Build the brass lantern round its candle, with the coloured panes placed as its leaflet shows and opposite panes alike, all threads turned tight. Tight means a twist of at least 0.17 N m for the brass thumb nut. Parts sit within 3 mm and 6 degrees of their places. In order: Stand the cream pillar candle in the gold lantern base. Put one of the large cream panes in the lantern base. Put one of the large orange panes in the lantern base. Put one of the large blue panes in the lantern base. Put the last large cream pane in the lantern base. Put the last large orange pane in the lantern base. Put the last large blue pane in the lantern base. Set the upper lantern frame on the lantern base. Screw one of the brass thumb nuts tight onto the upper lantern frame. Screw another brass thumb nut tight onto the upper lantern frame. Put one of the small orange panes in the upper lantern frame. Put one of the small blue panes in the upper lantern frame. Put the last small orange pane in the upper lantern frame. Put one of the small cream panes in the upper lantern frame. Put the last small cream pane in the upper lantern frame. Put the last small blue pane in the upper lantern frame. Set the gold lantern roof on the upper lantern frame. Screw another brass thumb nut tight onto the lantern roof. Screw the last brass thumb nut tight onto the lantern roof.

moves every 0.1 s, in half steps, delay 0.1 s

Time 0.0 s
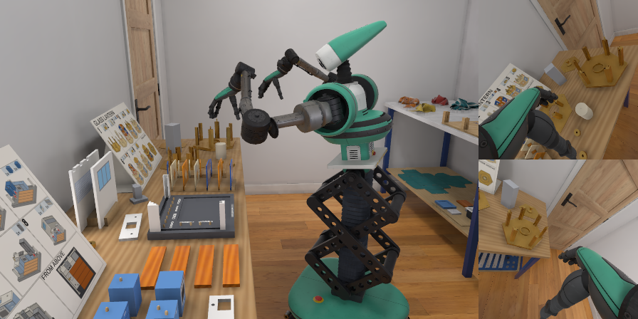C517 R541571734500600500412501547096t515488623i521606624m504606625r487607622l472604602e626559768 L488579657500600501588501452096t515512623i521394624m504394625r487393622l472396602e517573571

hold
R500494500 L501494498
R503482500e500490497 L501482498e502496507
R504468498e502478494 L503468500e506486509
R504456498502500501500e505462494 L504456501502500501500e508472509
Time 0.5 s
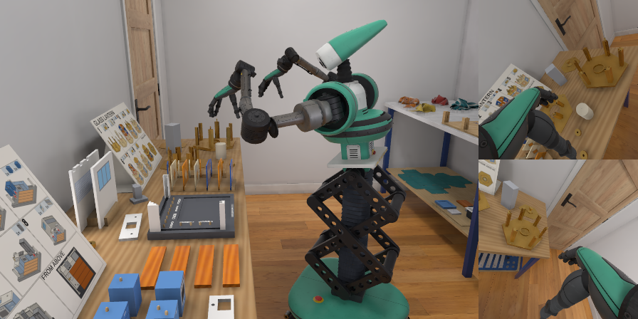C517 R541569734500600500412501547096t515488623i521606624m504606625r487607622l472604602e626559768 L488576657500600501588501452096t515512623i521394624m504394625r487393622l472396602e517573571

R504450498e503458492 L504450498e507468510
R501446498e499456492 L501444498e505466514
R497454500e502460494 L499454502e507466510
R497460500e505460494 L499460502e507464508
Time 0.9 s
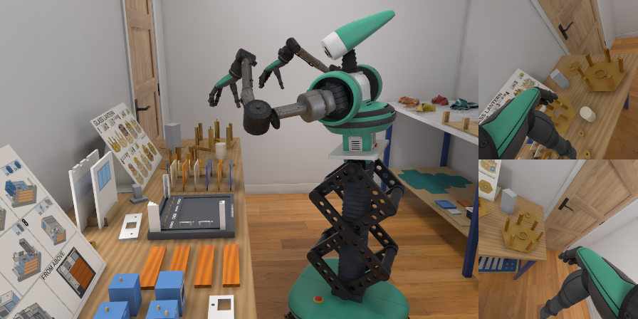C517 R542557734500600500412500547096t515488623i521606624m504606625r487607622l472604602e626549766 L488565657499600502588501452096t515512623i521394624m504394625r487393622l472396602e519566574

R499462502e506462495 L500462500e508466503
R500462500e505464494 L500462500e506468505
R501460498e504462495 L500460500e508466506
R500458500e505458494 L500458500e508464506
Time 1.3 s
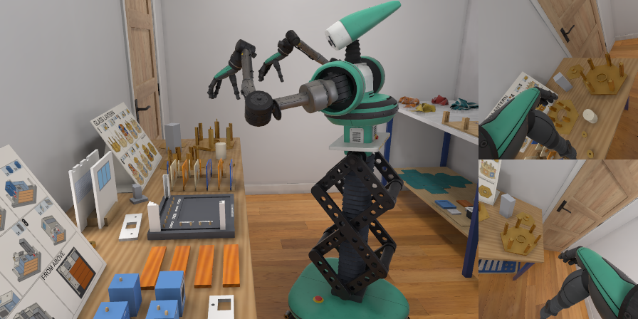C517 R541549734500600500412500547096t515488623i521606624m504606625r487607622l472604602e627541765 L488557657500600502588501452096t515512623i521394624m504394625r487393622l472396602e520559575

R499458502e506456495 L500458500e506462505
R500464500e505462496 L499464502e506466505
R500464500e504464495 L499464502e507470508
R499462502e505460496 L499462502e507468508
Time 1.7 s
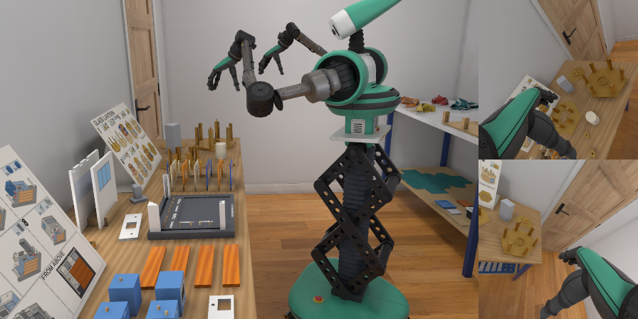C517 R541541734500600500412500547096t515488623i521606624m504606625r487607622l472604602e627532763 L488548657500600502588501452096t515512623i521394624m504394625r487393622l472396602e522551576

R499470502e507462498 L500470500e508470503
R500484500498500499500e506476499 L500484500e506484505
Le504498505
hold
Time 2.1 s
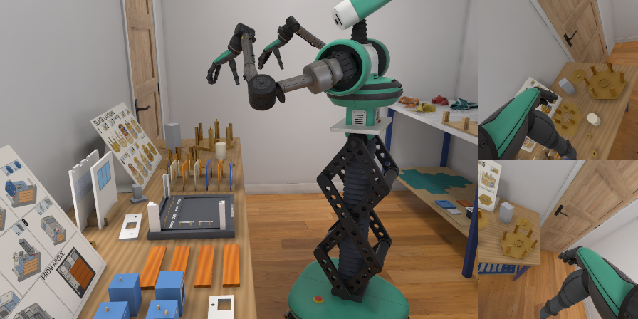C517 R541535734500600499412501547096t515488623i521606624m504606625r487607622l472604602e628524763 L488543657500600502588501453096t515512623i521394624m504394625r487393622l472396602e523545577

hold
hold
hold
hold
Rr500497501
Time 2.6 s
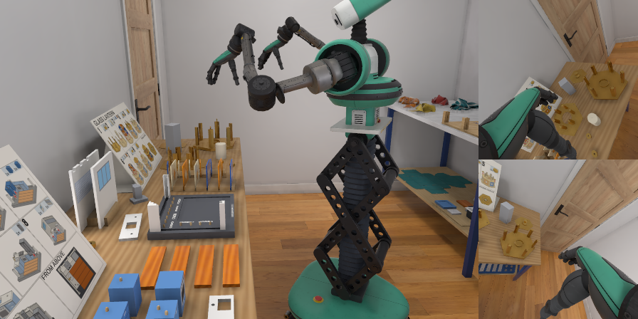C517 R541535734501600499412501547096t515488623i521606624m504606625r487607622l472604602e628525763 L488543657500600502588501453096t515512623i521394624m504394625r487393622l472396602e524546578

Ri501500500m501500500r500476499l501488505
Ri502500500m502500500r501442481l505457504
Rr502440455l507437481
Ri502500500r502462451l505450456
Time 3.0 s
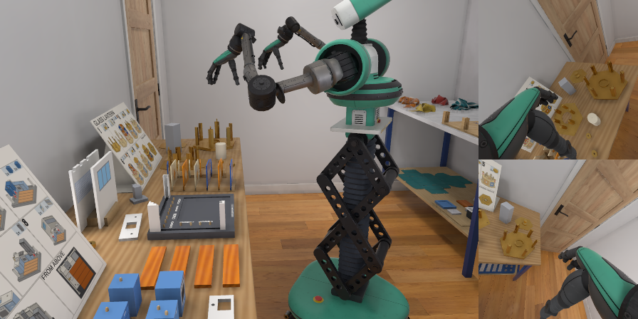C517 R541535734501600499412501547096t515488623i522605624m505606625r487578620l473588608e628525763 L488543657500600502588501453096t515512623i521394624m504394625r487393622l472396602e524546578

Rr502489467l503477458
hold
Rl500501491
Rr500500498l500501496
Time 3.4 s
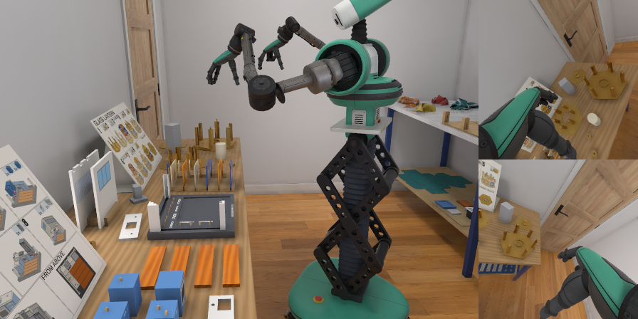C517 R541535734500600499412501547096t515488623i524605624m506606625r490540571l479538564e628525763 L488543657500600502588501453096t515512623i521394624m504394625r487393622l472396602e524546578

R500502497497500500500r500500496l500501497
R498506489493500500500
R498512479486500499500e506498502
R497520468477502500500e510496503
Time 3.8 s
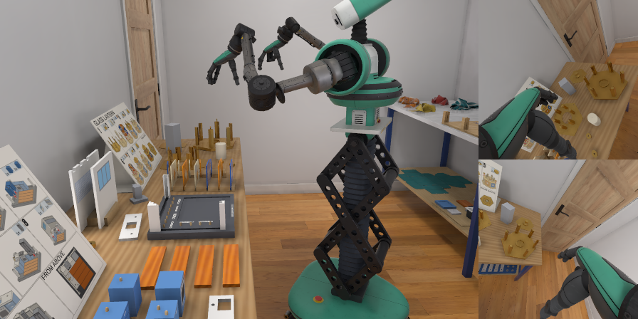C517 R541536733501600497412502547096t515488623i524605624m506606625r490540567l479539560e628525763 L488543657500600502588501453096t515512623i521394624m504394625r487393622l472396602e524546578

R500524457470502500500e510504503
R501528446461504498500e510504503
R502530437454508495500e515498504
R506530432445510494500e518500503
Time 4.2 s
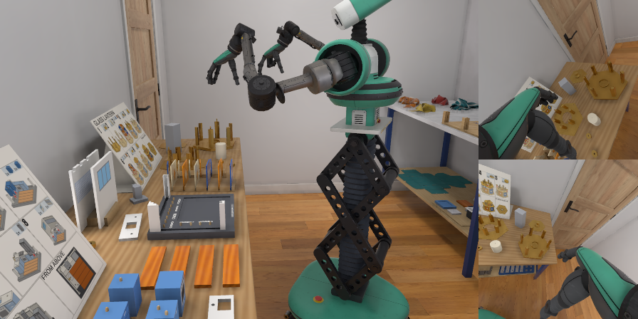C517 R540541723501597475413513547096t515488623i524605624m506606625r490540567l479539560e630525763 L488543657500600502588501453096t515512623i521394624m504394625r487393622l472396602e524546578

R509524424437516491500e518504503
R513518420428522483500e518506503
R514508418420528477500e520502503
R510500423413536473500e523502502
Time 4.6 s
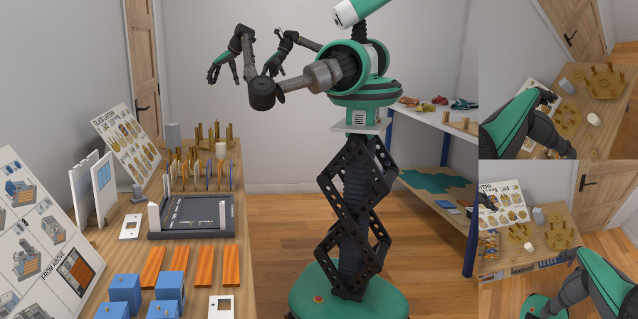C517 R542546705502576435421541545096t515488623i524605624m506606625r490540566l479539560e634525764 L488543657500600502588501453096t515512623i521394624m504394625r487393622l472396602e524546578

R506488432408544463500e529502504
R499478444402550454500e528500503
R488468463397556448500e526506502
R469456484391562441500e528504503
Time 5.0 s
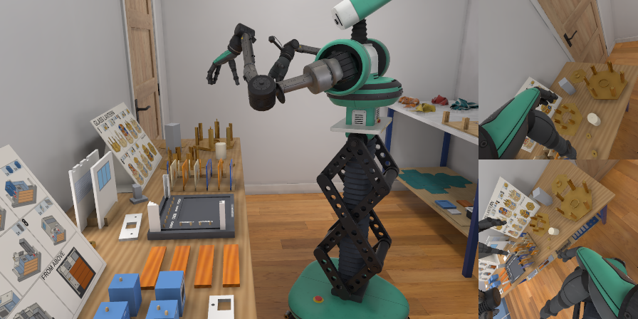C517 R543542689488520403449583523096t515488623i524605624m506606625r490540566l479539560e639526765 L488543657500600502588501453096t515512623i521394624m504394625r487393622l472396602e524546578

R451442506385566439500e519504502
R435424527383568440500e512502501
R426422545381566441500e496504499
R426426559382562444500e488500499
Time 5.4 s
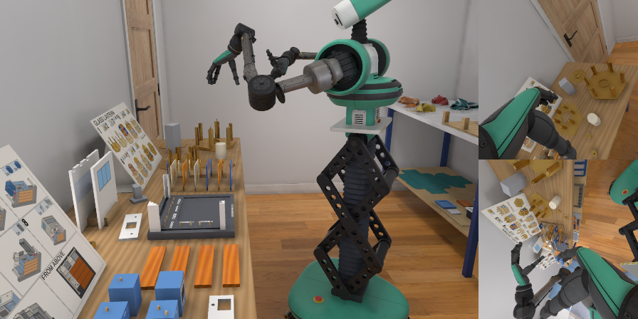C517 R531527690439461431487591460096t515488623i524605624m506606625r490540566l479539560e643526765 L488543657500600502588501453096t515512623i521394624m504394625r487393622l472396602e524546578

R430444570383558445500
R440464577382556447500
R453492580382554447500
R467520575385552447500
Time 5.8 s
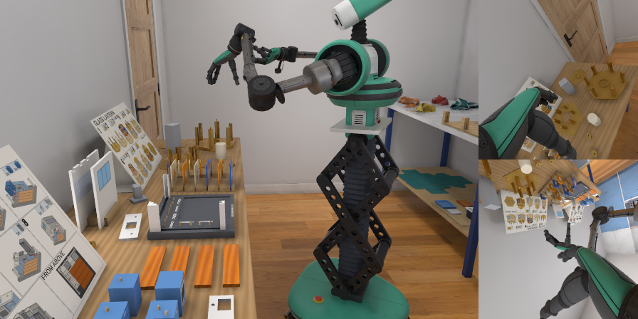C517 R514515708406466504483534407096t515488623i524605624m506606625r490540566l479539560e640526765 L488543657500600502588501453096t515512623i521394624m504394625r487393622l472396602e523546578

R480540567389550447500e484502498
R494556555394550448500e482500497
R508566543400552450500e482500497
R522578531405552449500e488498499
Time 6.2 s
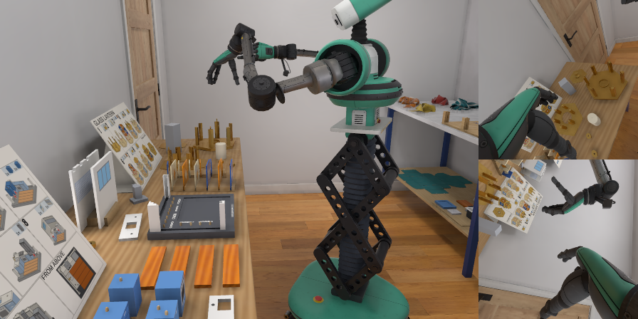C517 R510526724415527545449471419096t515488623i524605624m506606625r490540566l479539560e636526764 L488543657500600502588501453096t515512623i521394624m504394625r487393622l472396602e524546578

R535586524411554451500e491498498
R544590521422556454500e496500499
R551590518432556457500e496504499
R556588519443554460500e500506500
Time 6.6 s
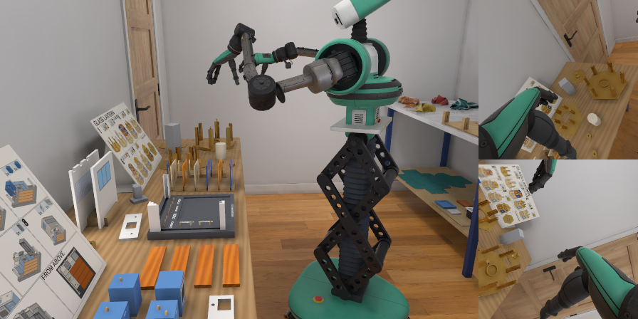C517 R518546729451580536413459474096t515488623i524605624m506606625r490540566l479539560e635526764 L488543657500600502588501453096t515512623i521394624m504394625r487393622l472396602e524545578

R554580518452550464500e506508502 L500500500498500499500
R551566515462546471500e509504502
R548560516469542474500e509502502
R542546514476536479500
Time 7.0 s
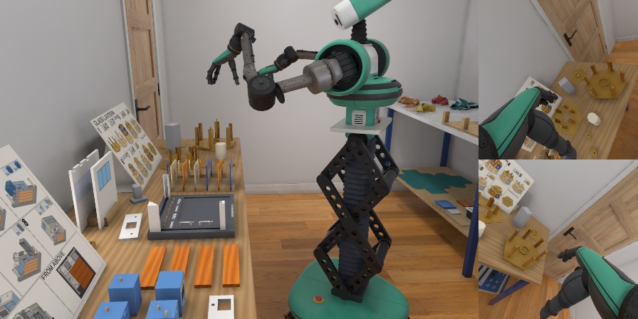C517 R531564732484598514404482521096t515488623i524605624m506606625r490540566l479539560e636528764 L488543657500600501588500453096t515512623i521394624m504394625r487393622l472396602e523546578

R534536511482530484500
R526528505490522487500
R518518503493514490500
R509508502496508495500 L500500500
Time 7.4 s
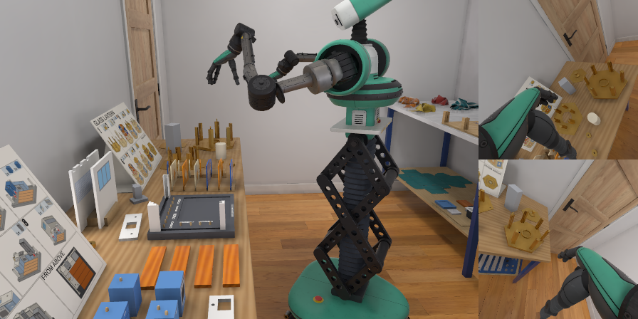C517 R540573734498600501410498544096t515488623i524605624m506606625r490540566l479539560e638529764 L488543657500600501588500453096t515512623i521394624m504394625r487393622l472396602e523546578

hold
R500500500500500500500
hold
hold
R500514500t500504501i500493501m500496500 L499500482
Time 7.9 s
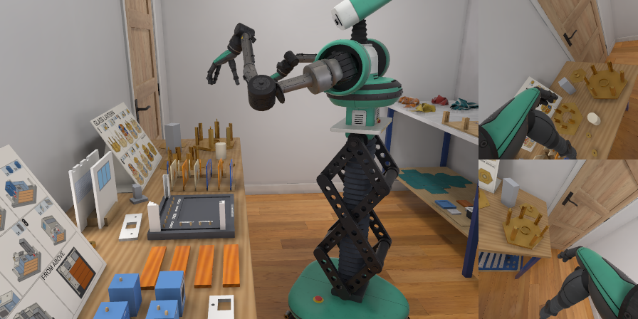C517 R541574734501600499412501548096t515488623i524605624m506606625r490540566l479539560e638529764 L488543657500600501588500453096t515512623i521394624m504394625r487393622l472396602e523546578

R501532498t500509501i500488501m500491500 L497502460500498500500
R501548498t500511501i500486501m500488500 L495502434500496500500
R501558498t500513500i500489500m500488500e504512501 L493504412500494500500
R501552498t500507500i500496500m500489500 L491504396500494500500
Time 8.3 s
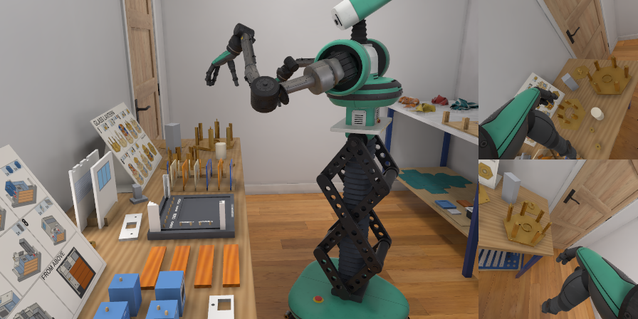C517 R541582734501600499412501547081t515498624i524592626m506596625r490540566l479539560e638531764 L487544647500600501589501454096t515512623i521394624m504394625r487393622l472396602e526546571

R501538498t500505500i500497500m500495500 L489504387498494499500
R501522498t500504500i500499500m501500500 L491506386498492499500
R500506500t500509500i500496500m500499500r500501498l500500499 L490506390498492499500
Rt500502500i499500500r500500499 L493504415
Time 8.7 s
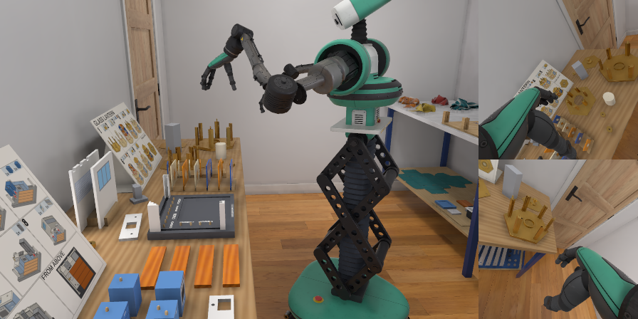C517 R541589734501600499412501547068t515505624i524588626m506590625r490540566l479539560e638533764 L484545623499600501591501459096t515512623i521394624m504394625r487393622l472396602e536543550

Ri500500499m500498500l501500500 L496502445498496499500
Ri500501500r500500501 L497502460e539456462
Rl500500501 L496500465e534468471
L496500465500498500500e521510486
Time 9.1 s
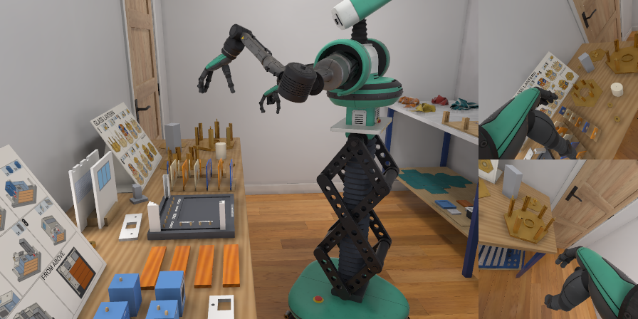C517 R541589734501600499412501547066t515507624i524587625m506588625r490540566l479539559e638533764 L483545610500600500592500461096t515512623i521394624m504394625r487393622l472396602e548533537

L497500458
L493502435500496500500
R500500500 L491504418498494499500
L494504428498494499500
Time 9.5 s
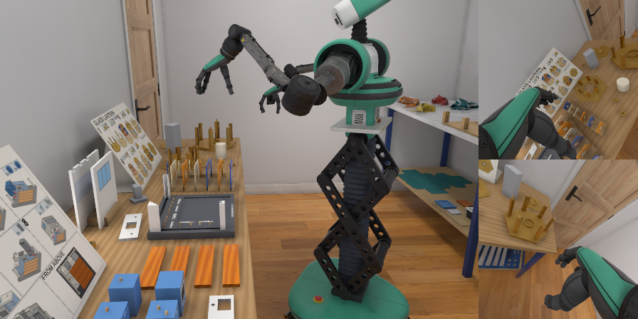C517 R541589734501600499412501547066t515507624i524587626m506588625r490540566l478539560e638533764 L482546599500600501593501464096t515512623i521394624m504394625r487393622l472396602e551543536

L497502450
L500500477
hold
hold
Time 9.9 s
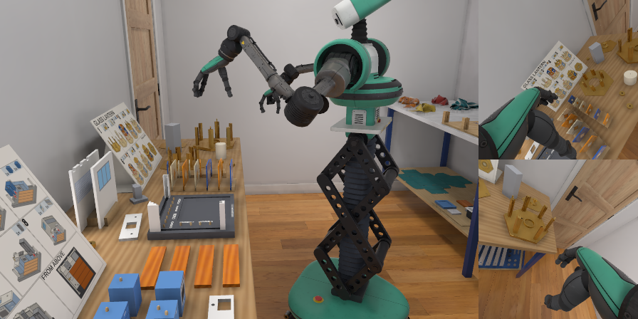C517 R541589734501600499412501547066t515507624i524587626m506588625r490540566l478539560e638533764 L482546590500600500594500465096t515512623i521394624m504394625r487393622l472396602e553551538

hold
hold
hold
B501503502
B504512507
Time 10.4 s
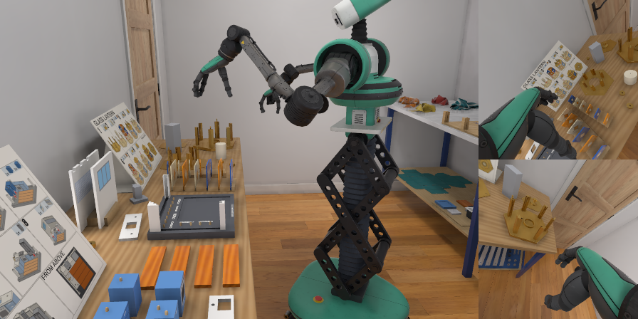C517 R541589734501600499412501547066t515507624i524587626m506588625r490540566l478539560e638533764 L481546590500600500594500465096t515512623i521394624m504394625r487393622l472396602e553551538

B508524515
L490506490 B511535522
B514545528
B517553532
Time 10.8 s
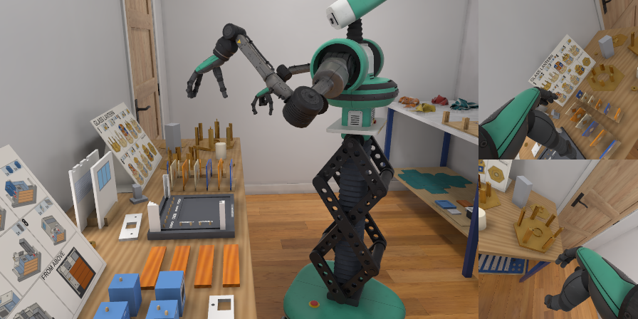C517 R528589722500600499410501543066t515507624i524587626m506588625r490540566l478539560e626533758 L476546575500600499596500470096t515512623i521394624m504394625r487393622l472396602e550551528

B518558536
B518560538
B519560538
B518558537
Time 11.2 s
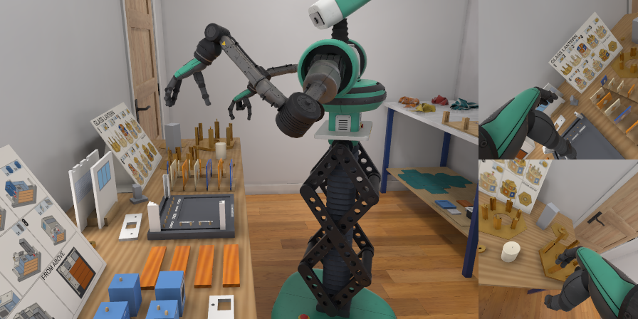C517 R500589692501600500406501533066t515507624i524587626m506588625r490540566l478539560e596533739 L465547539500600500598500481096t515512623i521394624m504394625r487393622l472396602e545551503

B517554534
B515547529
L505496504 B512537523
B508526516
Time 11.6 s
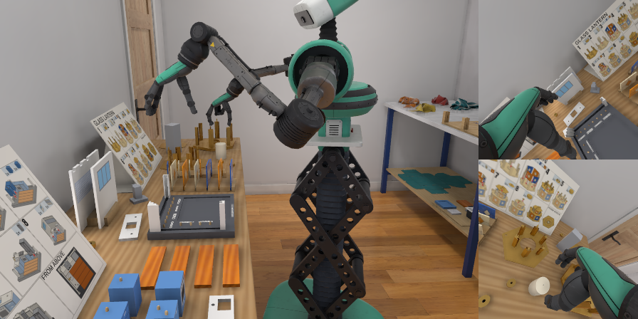C517 R479589663501600500403501524066t515507624i524587626m506588625r490540566l478539560e569533719 L458547507501600500600500490096t515512623i521394624m504394625r487393622l472396602e542551478

B505515509
hold
hold
hold
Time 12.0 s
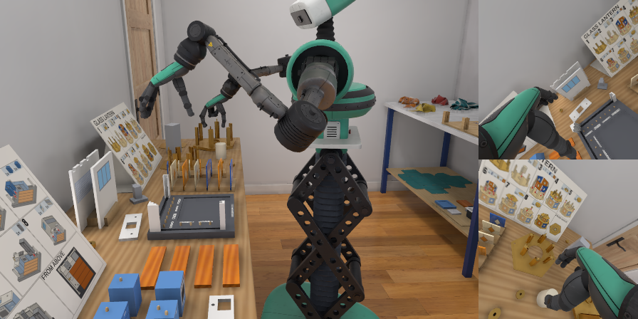C517 R475589656501600500402501521066t515507624i524587626m506588625r490540566l478539560e560533712 L458547500500600500600500493096t515512623i521394624m504394625r487393622l472396602e541551470

hold
hold
R503502510500508500500
R508508529500516500500
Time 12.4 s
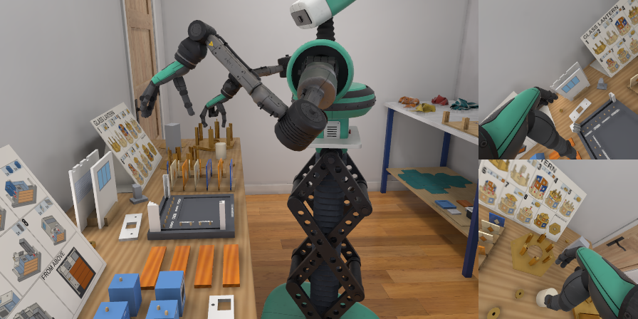C517 R475589656501600500402501522066t515507624i524587626m506588625r490540566l478539560e561533712 L458547501500600500600500493096t515512623i521394624m504394625r487393622l472396602e541551470

R517518548500526500500
R520530557502532501500
R516544549502530501500
R509552534500522500500
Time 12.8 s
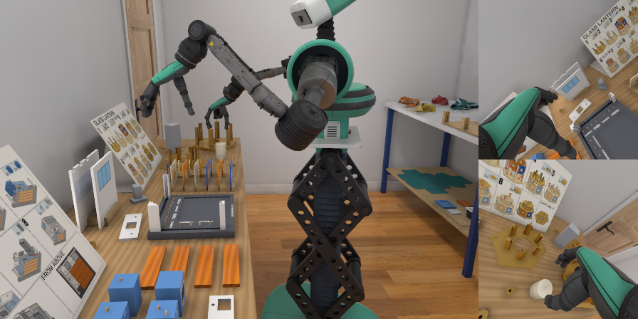C517 R479595667500600500409500541066t515507624i524587626m506588625r490540566l478539560e565534713 L458546501500600500600500493096t515512623i521394624m504394625r487393622l472396602e541551470

R505546516500512500500
R502534507
R502518501
R500506500
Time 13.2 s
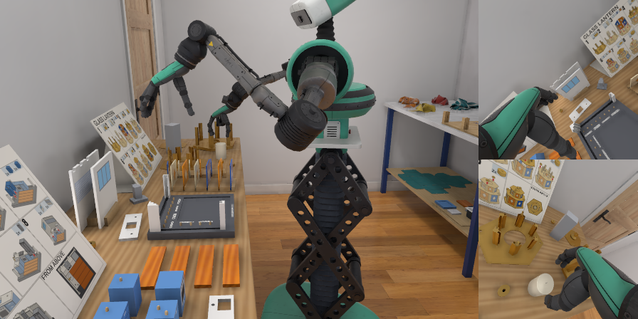C517 R480603670500600500412500548066t515507624i524587626m506588625r490540566l478539560e566537713 L458546501500600500600500493096t515512623i521394624m504394625r487393622l472396602e541551471

hold
R500500500
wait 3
R504514495
R506530489
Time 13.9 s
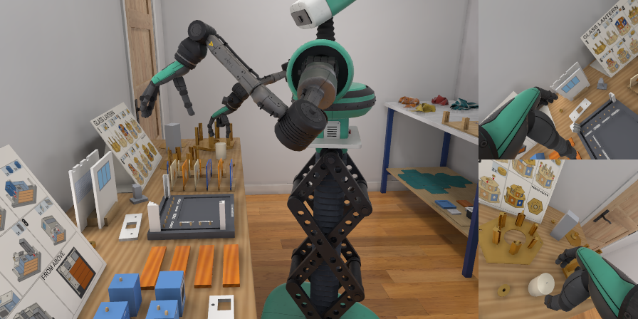C517 R480604670500600500412500548066t515507624i524587626m506588625r490540566l478539560e566538713 L458546501500600500600500493096t515512623i521394624m504394625r487393622l472396602e541551471

R504542491e489510494
R502546497
R500544500
R500538500
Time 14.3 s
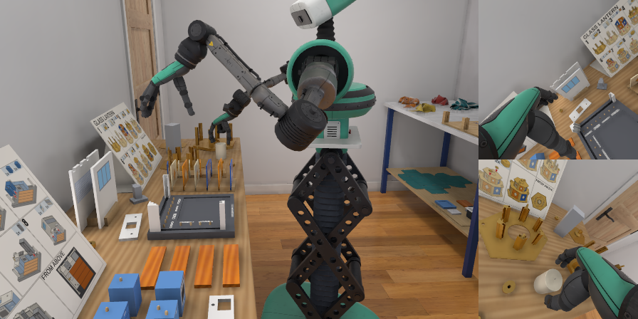C517 R481612668500600500412500548066t515507624i524587626m506588625r490540566l478539560e565540712 L458546501500600500600500493096t515512623i521394624m504394625r487393622l472396602e541551471

R500522500
hold
hold
hold
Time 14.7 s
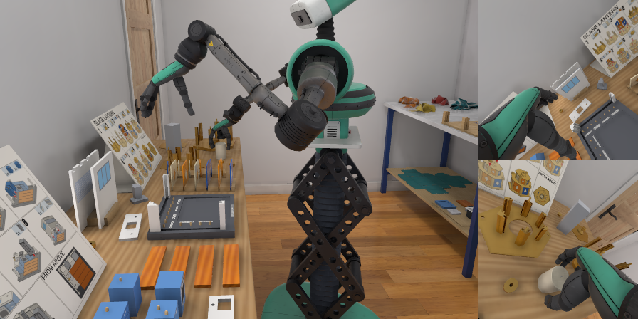C517 R481617668500600500412500548066t515507624i524587626m506588625r490540566l478539560e564542712 L458546501500600500600500493096t515512623i521394624m504394625r487393622l472396602e541551471

hold
Rt500503500i500498500m500497500
Rt500505500i500496500m500495500
Rt500505500i500496500m500495500
Rt500505500i500495500m500495500
Rt500504500i500496500m500495500
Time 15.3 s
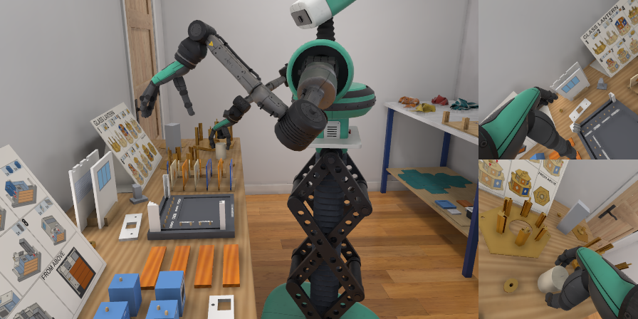C517 R481617668500600500412500548057t515511624i524584626m506583625r490540566l478539560e564542712 L458546501500600500600500493096t515512623i521394624m504394625r487393622l472396602e541551471

Rt500504500i500495500m500495500
Rt500504500i500495500m500495500
Rt500504500i500495500m500495500
Rt500504500i500495500m500499500
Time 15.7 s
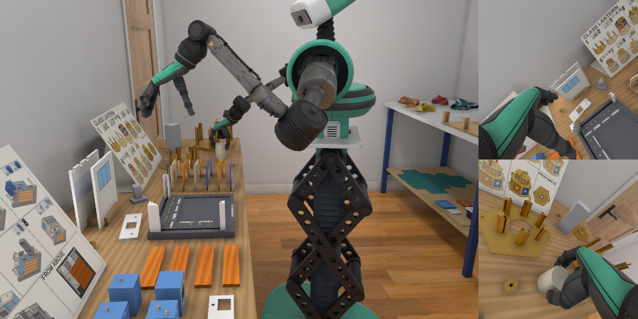C517 R481617668500600500412500548046t515516624i524577626m506577625r490540566l478539560e564542712 L458546501500600500600500493096t515512623i521394624m504394625r487393622l472396602e541551471

Rt500504500i500494500
Rt500499500i500498500
Rt500507499i500496499m500495499r500500499l501500499
Rt501516497i499493498m500491498r500500497l501500497
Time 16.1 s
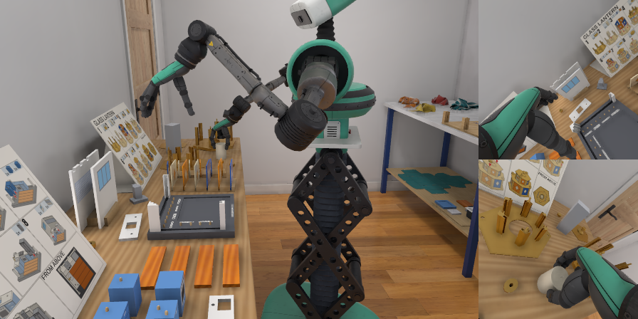C517 R481617668500600500412500548044t515516625i524575626m506577626r490540566l478539560e564542712 L458546501500600500600500493096t515512623i521394624m504394625r487393622l472396602e541551471

Rt502523495i499490498m500489497
Rr500500497l501500497
Ri499489498m500489497r500500497l501500497
hold
Rr500500497l500500498
Rt501522495r500500497l500500498
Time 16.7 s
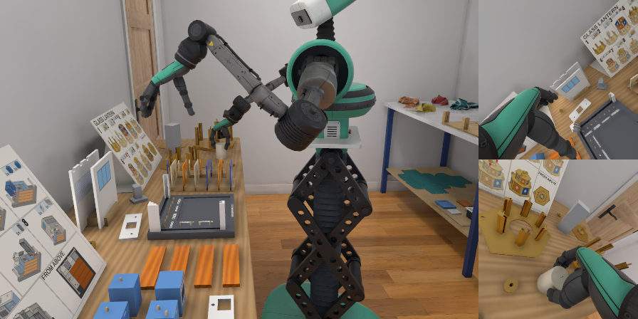C517 R481617668500600500412500548041t516519624i524573625m506575625r491540561l480539555e564542712 L458546501500600500600500493096t515512623i521394624m504394625r487393622l472396602e541551471

Rr500498498l500500498
hold
hold
Rt502522495
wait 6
R500482500
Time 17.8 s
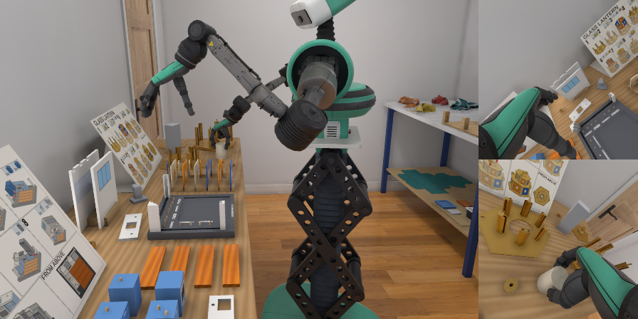C517 R481617668500600500412500548041t515519624i524573625m506575625r491538559l479539553e564542712 L458546501500600500600500493096t515512623i521394624m504394625r487393622l472396602e541551471

R500462503
R498440509500502500500
R498424516500506500500
R491412538500514500500
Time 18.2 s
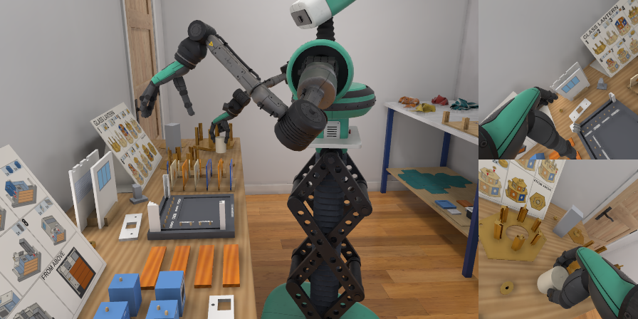C517 R480608670500600500413500549041t515519624i524573625m506575625r491538559l479539553e565540713 L458546501500600500600500493096t515512623i521394624m504394625r487393622l472396602e541551471

R487408560500520500500e516462509
R484408575500524500500
R483412580500526500500
R481424588501528498500
